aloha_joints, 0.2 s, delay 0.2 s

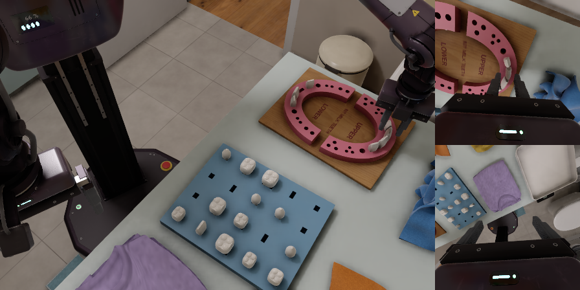R joints 134 22 -123 94 -74 39 155, 488 -133 332, 1 1 -100, 1 -100 -1, 110. L joints 91 57 -126 45 -64 24 28, 483 585 74, 0 1 -100, 83 56 1, 29. Torso joints 789. Base. Camera 788 -42 831, -50 27 -82, 49 87 -1
[1.588, 0.995, -2.195, 0.790, -1.121, 0.426, 0.480, 0.26, 2.336, 0.387, -2.143, 1.641, -1.297, 0.678, 2.706, 1.00, 0.789, 0.000, 0.000, 0.000]

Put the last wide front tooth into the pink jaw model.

[1.699, 1.097, -2.108, 1.147, -1.215, 0.233, 0.639, 0.26, 2.334, 0.385, -2.144, 1.638, -1.297, 0.679, 2.705, 1.00, 0.789, 0.000, 0.000, 0.000]
